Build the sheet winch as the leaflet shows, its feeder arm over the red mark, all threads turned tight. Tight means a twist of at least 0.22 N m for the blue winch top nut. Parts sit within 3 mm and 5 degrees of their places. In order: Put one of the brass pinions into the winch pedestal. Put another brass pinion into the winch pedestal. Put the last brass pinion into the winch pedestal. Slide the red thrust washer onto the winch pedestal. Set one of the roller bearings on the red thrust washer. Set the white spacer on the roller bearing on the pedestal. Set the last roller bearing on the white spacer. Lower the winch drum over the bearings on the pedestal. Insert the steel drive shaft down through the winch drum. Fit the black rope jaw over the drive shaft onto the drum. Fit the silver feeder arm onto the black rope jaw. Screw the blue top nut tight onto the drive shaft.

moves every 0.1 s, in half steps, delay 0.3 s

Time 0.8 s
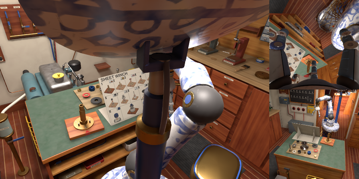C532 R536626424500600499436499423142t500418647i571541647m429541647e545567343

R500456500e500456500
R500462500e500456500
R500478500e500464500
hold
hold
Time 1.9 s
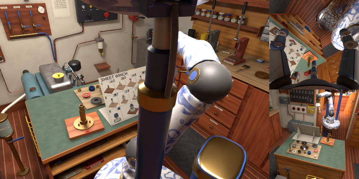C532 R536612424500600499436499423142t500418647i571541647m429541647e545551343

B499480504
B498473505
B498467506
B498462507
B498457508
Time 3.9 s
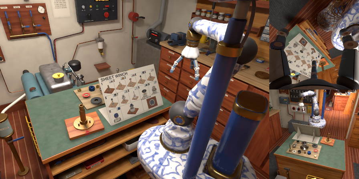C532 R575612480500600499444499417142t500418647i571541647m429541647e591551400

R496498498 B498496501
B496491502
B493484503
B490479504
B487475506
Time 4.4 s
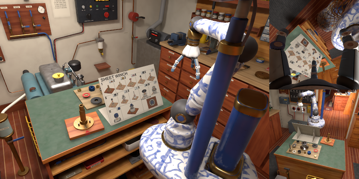C532 R577611483500600499444499417142t500418647i571541647m429541647e594551404

B486471507
B484467508
B483463509
B482461509
B481458509
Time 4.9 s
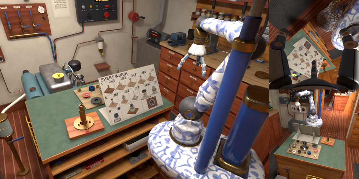C532 R588611491500600499446499416142t500418647i571541647m429541647e605551411

B480458510
B480458510
B480458510
B481459509
B482461509
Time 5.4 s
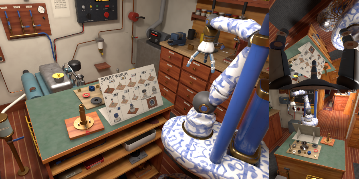C532 R603611502500600499448499414142t500418647i571541647m429541647e624551424

B483464508
B485467508
B487471507
B488476506
B490481504
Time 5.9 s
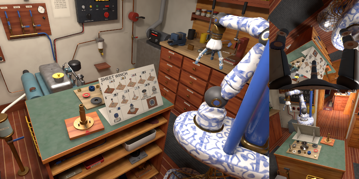C532 R619611515500600499451499413142t500418647i571541647m429541647e643551438

B493486503
B496491502
hold
B499496503
B498491506
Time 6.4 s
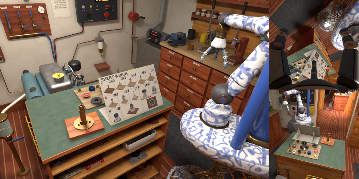C532 R629611523500600499453499412142t500418647i571541647m429541647e653551446

B496484511
B495479515
B493474520
B492468523
B491463526
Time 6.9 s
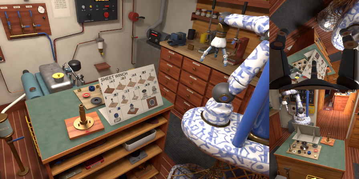C532 R631611527500600499455499411142t500418647i571541647m429541647e656551450

B491460528
B490457531
B489455533
B487453532
B486452530
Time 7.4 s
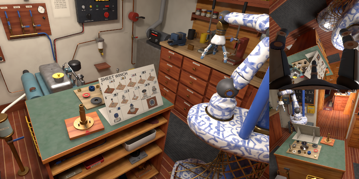C532 R635611541500600499463499407142t500418647i571541647m429541647e667551465

B488451533
B490453534
B491458533
R500506506 B493460532
R518506507 B495462530
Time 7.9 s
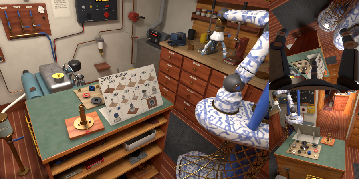C532 R640611559500600500475500403142t500418647i571541647m429541647e676549492

B494466524
B492473519
B493479515
B495485511
B497490507
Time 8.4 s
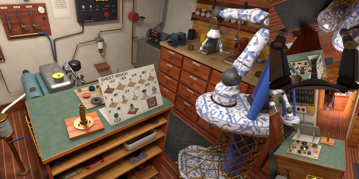C532 R640611575500600499485499401142t500418647i571541647m429541647e687551511

B498496503
B500494504
B503486510
B506475518
B508465525
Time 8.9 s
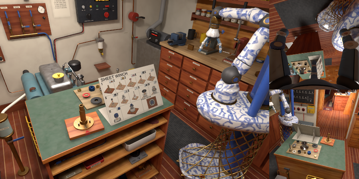C532 R641611580500600499488499401142t500418647i571541647m429541647e691551519

B510456531
B513448537
B514443540
B515440543
B515440543
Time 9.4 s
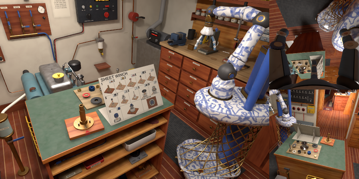C532 R633611593500600500496500400142t500418647i571541647m429541647e688551534

B516439544
B515442541
B511445541
B508451536
B508460529
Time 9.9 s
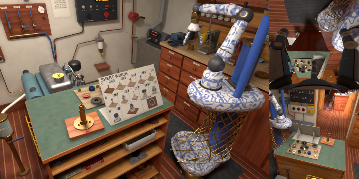C532 R615611620500600499511499401142t500418647i571541647m429541647e678551567

R495502487 B508470521
B506481513
B504490506
B503494502
B505487502
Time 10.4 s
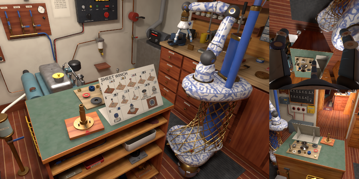C532 R600611634501600499522499402142t500418647i571541647m429541647e669551591

B509475505
B513464507
B516454509
B518448511
B521441513
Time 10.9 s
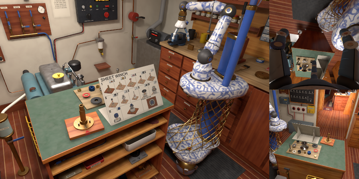C532 R595611640500600499523499403142t500418647i571541647m429541647e665551598

B522439513
R499502498 B523436513
B522438513
B520441512
B518448511
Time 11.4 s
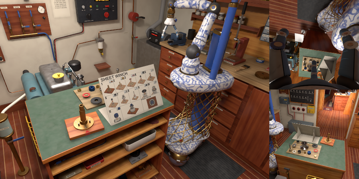C532 R575611664501600499527499404142t500418647i571541647m429541647e648551623

B516454509
B513464507
B509474505
B505487503
hold
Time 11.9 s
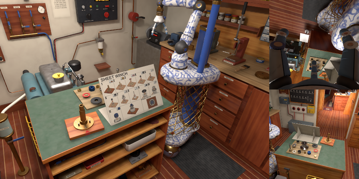C532 R555611685501600499531499405142t500418647i571541647m429541647e630551648

hold
hold
hold
hold
hold
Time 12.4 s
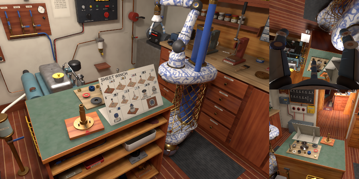C532 R552611689501600499532499405142t500418647i571541647m429541647e625551654

R500492500t500503500i498499500m502499500
R499480496t500508500i493496500m507496500
R495462489500504500500t500512500i490494500m510494500
R489450478500506500500t500511500i491495500m509495500
R478450456498508500500t500508500i491495500m509495500
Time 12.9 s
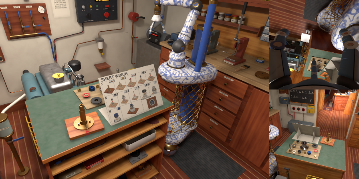C532 R552610689501600499532499405142t500420647i569540647m431540647e625551654

R467458434498510500500t500506500i491495500m509495500
R457474415498514500500t500505500i491495500m509495500
R450492402498516500500t500505500i491495500m509495500
R449510399496516501500t500506500i491495500m509495500
R449520397496514501500t500507500i491494500m509494500
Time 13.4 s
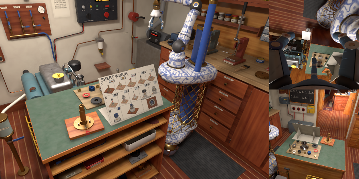C532 R547598678500600499525499403111t500435647i554531647m446531647e623549651

R449528397496514501500t500508500i490494500m510494500
R447534397497516503500t500508500i490494500m510494500
R450538400497516503500t500508500i490494500m510494500
R452540402497516503500t500508500i489494500m511494500
R450544402496514501500t500510500i489494500m511494500
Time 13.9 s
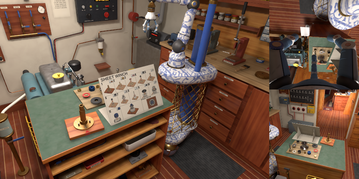C532 R534601652500600498512498401084t500445647i541523647m459523647e615546646

R450548402496514501500t500512499i489494499m511494499
R450548404495516503500t500512499i495497499m505497499
R452550404495516503500t500512500i495497500m505497500
R453552406497514503500t500512500
R453554406497514503500t500503499i494496498m506496498
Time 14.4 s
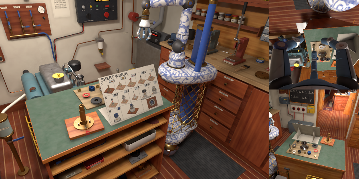C532 R521611627499600497498497400050t500461647i526515647m474515647e603543639

R453556406497516503500t500514494i479488490m521488490
R453556408496514501500t500501500i499499500m501499500
R453558408496514501500t500509498i492495496m509495496
R453560408497514503500t500497503i511506504m489506504
R454562410497514503500i508505503m492505503
